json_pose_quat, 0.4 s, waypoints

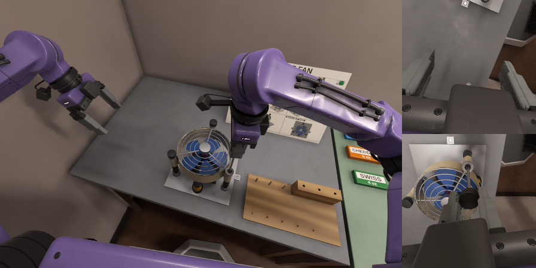R 373 -47 290, -1 0 -100, -100 -4 1, 27. L 440 330 274, 1 -38 -93, -100 -2 0, 94. Base. Head 8 54. Camera 122 10 680, 58 8 -81, 13 -99 0
{"right": {"position": [0.373, -0.047, 0.290], "rotation": [0.003, 0.720, -0.694, -0.003], "gripper": 0.027}, "left": {"position": [0.440, 0.330, 0.274], "rotation": [0.134, 0.699, -0.688, 0.137], "gripper": 0.094}, "base": [0.000, 0.000, 0.000], "head": [0.134, 0.942]}

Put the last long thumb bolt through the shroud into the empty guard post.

{"right": {"position": [0.373, -0.047, 0.219], "gripper": 0.020}, "left": {"position": [0.440, 0.329, 0.274]}}
